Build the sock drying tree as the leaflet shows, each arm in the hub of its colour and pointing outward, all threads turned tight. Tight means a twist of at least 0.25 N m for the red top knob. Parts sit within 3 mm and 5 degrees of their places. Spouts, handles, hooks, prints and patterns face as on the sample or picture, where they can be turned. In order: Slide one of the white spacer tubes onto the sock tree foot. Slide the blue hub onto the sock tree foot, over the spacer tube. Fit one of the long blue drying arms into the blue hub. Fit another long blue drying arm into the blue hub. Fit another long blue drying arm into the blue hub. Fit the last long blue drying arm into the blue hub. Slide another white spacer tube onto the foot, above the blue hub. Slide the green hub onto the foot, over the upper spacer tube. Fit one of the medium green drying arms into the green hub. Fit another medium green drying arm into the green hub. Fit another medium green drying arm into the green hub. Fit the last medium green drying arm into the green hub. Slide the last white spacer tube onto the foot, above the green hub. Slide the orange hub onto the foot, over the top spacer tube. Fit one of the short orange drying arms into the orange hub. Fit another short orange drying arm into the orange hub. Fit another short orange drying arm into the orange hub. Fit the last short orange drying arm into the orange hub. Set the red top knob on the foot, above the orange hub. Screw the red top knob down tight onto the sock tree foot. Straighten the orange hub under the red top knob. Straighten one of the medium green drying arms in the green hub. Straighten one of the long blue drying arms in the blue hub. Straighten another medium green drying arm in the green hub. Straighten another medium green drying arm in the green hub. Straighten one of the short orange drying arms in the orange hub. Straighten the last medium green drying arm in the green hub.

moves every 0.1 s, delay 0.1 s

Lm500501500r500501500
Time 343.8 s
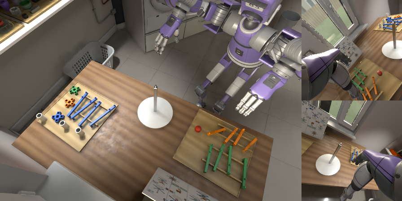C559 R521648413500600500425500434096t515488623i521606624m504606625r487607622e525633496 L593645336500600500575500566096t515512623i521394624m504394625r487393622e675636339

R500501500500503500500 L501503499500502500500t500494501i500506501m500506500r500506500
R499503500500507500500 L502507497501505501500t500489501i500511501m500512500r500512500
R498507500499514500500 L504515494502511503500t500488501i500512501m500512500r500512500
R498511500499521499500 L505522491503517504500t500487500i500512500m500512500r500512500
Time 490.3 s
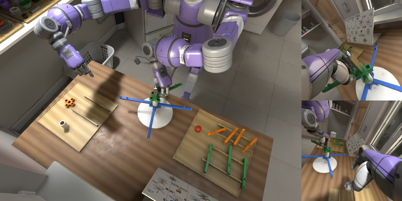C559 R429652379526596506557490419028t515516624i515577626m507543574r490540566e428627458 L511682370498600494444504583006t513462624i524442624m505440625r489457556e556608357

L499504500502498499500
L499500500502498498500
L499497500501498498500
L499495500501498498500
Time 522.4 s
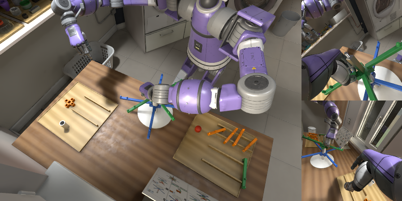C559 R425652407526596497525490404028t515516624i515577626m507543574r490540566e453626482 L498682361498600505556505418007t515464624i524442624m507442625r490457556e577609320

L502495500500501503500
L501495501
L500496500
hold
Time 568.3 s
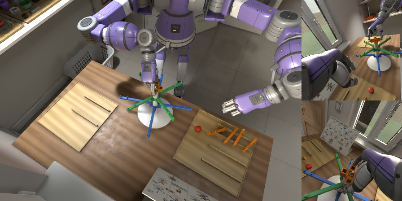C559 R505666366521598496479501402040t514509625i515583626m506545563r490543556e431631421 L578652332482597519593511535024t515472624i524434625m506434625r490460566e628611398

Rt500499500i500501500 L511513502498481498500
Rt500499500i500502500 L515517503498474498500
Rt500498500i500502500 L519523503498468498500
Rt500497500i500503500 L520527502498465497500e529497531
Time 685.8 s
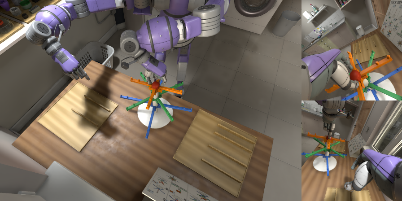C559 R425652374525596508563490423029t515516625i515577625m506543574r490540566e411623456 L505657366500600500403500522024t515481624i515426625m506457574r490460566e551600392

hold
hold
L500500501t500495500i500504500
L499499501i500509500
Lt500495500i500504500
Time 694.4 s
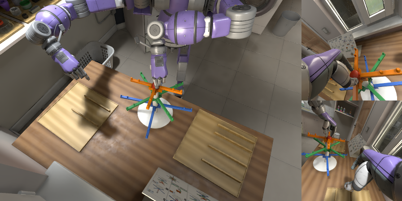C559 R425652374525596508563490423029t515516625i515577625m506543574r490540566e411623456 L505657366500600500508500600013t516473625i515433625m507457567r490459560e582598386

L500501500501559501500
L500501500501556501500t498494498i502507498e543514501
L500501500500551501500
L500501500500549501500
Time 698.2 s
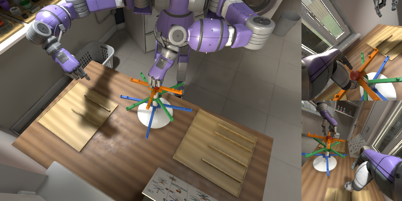C559 R425652374525596508563490423029t515516625i515577625m506543574r490540566e411623456 L505657366500600500553500585024t515480624i515426626m507456574r490460566e595607385

L500500499500442499500
L500500499500443499500e447488507
L500501500500442499500e447480513
L500500500500443499500e449482516
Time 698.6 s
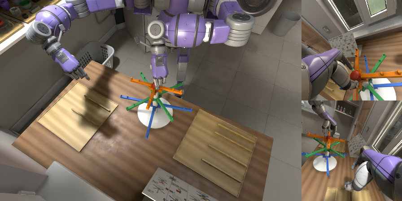C559 R425652374525596508563490423029t515516625i515577625m506543574r490540566e411623456 L505657365499600500476499597024t515480624i515426626m507456574r490460566e575603385

L500500500500444499500
L500500501500456499500
L501504501500471500500
L501503500500486500500
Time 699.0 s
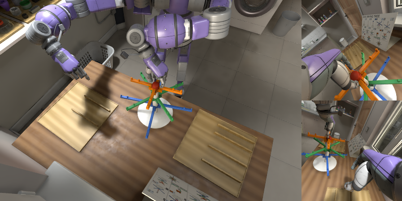C559 R425652374525596508563490423029t515516625i515577625m506543574r490540566e411623456 L505657365500600500416500554024t515480624i515426626m507456574r490460566e557601390

hold
hold
hold
Lt500495500i500506500
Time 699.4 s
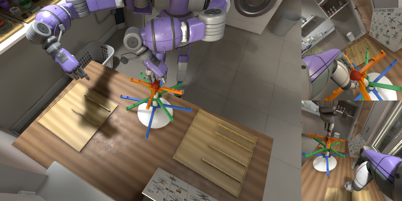C559 R425652374525596508563490423029t515516625i515577625m506543574r490540566e411623456 L506658366500600500410500543024t515480624i515426626m507456574r490460566e555602390

L499500499
Lt500495500i500506500
L499500500500504500500t500496500i500505500
L500500500500521500500t500498500e513491497
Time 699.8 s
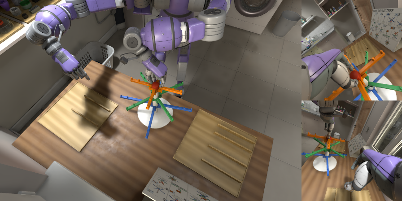C559 R425652374525596508563490423029t515516625i515577625m506543574r490540566e411623456 L505658365500600500410500544017t515476625i515431626m507456574r490460566e555602390

L500500500500540500500t501495499i501507499r500500499e527482495
L501500500500551500500t501488497i502514496m500500497r500500497e535474496
L501500501500554500500t500482495i503519494
L500500501500554500500t497484495i503517494m500500497r500500497
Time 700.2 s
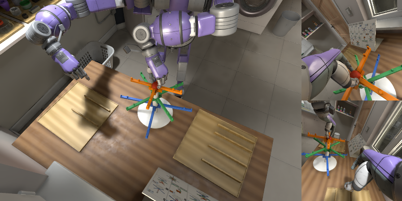C559 R425651374525596508563490423029t515516625i515577625m506543574r490540566e411623456 L505657365500600500447500585013t519474624i515434625m507456572r490460564e564596389

L500501501501555500500t494488497i502512497m500500497r500500497
L500501500501554500500t493495499i502507499m500500497
L500502501501555500500t496497500i501506499m500500497r500499498
L500503501500555500500t497496499i501507498e547513498
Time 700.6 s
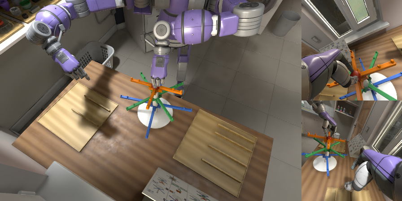C559 R425652374525596508563490423029t515516625i515577625m506543574r490540566e411623456 L505657365501600500521500598007t518468623i515437625m507456569r490460561e582595387

L500504501501554501500t498494499i501508498r500499499
L500504501501551501500i501510497m500499498r500499498
L499504501501548501500t496497499i501507498m500500497r500499497
L499504501501546500500t496499500i501506499m500499498
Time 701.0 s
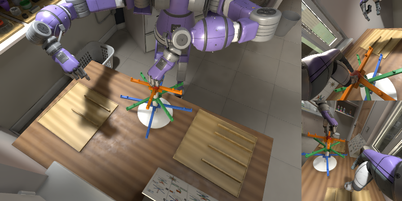C559 R425652374525596508563490423029t515516625i515577625m506543574r490540566e411623456 L505657366500600499581500559006t520467623i515437625m507456567r490458559e599600387

L500504500501545500500t496501500i501504499m499500500r500499500
L500504500501547500500t496502500i500502499m499500502r500500502e491539493
L500504500501550499500i500501500m500501503r500501503e479542492
L500504500501552499500m500501503r500501503e467531493
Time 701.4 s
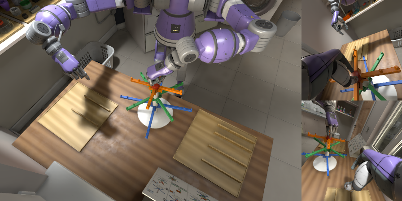C559 R425652374525596508563490423029t515516625i515577625m506543574r490540566e411623456 L505657366500600499600500498007t519468623i515438625m506456566r490458559e600611386

L500504500501555499500t496500500m500500503e456518495
L500504502502549500500e455509498
L501504503502530499500t498500500i500502499
L501503503501512499500i500501500r500501501
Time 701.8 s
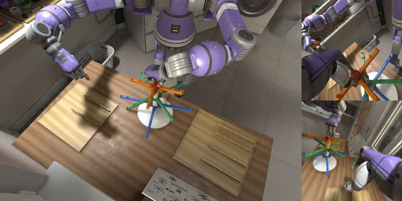C559 R425652374525596508563490423029t515516625i515577625m506543574r490540566e411623456 L505657365499600499576500435008t517470624i515437625m506456569r490459561e586619383

Lt498500500m500500501
L501503501t498499500i500502500
L500500500500500500500t499498500
Lm500500499
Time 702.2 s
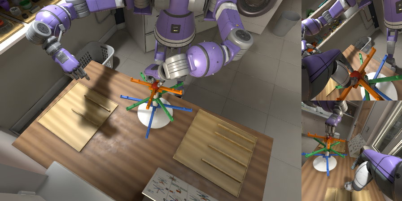C559 R425652374525596508563490423029t515516625i515577625m506543574r490540566e411623456 L505657365499600499573500432008t517470624i515437625m506456570r490460562e583619383

Lr500499499
hold
L500500500500500500500
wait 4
Lt499501500i500500499m500500501r500501501
Lt499506500i500494500m500500502r500501503
Lt499510500i500490500m500501504r500501504
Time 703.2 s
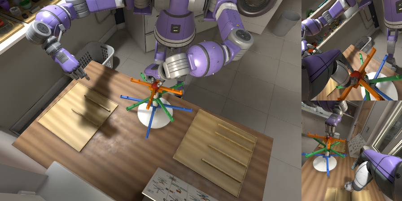C559 R425652374525596508563490423029t515516625i515577625m506543574r490540566e411623456 L505657365499600499573500432008t516470624i515437625m507456570r490459562e583619383

Lt499510501i500490501r500500504
Lm500500502
Lt500503500m500499502r500500501
hold
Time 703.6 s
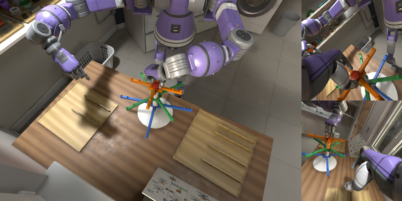C559 R425652374525596508563490423029t515516625i515577625m506543574r490540566e411623456 L505657365499600499573500432024t515480625i515426626m507457573r490459566e583619383

hold
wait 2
L500499500501495499500
L501499501502487499500
L501499500501471499500
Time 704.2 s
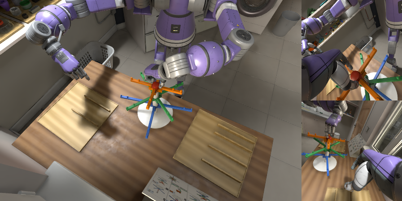C559 R425652374525596508563490423029t515516625i515577625m506543574r490540566e411623456 L505656365500600499576500435024t515481624i515426626m507456574r490460566e583619383

L501500500500455500500e540492502
L501499500500448500500
L500499500500447501500
L499499500500450501500
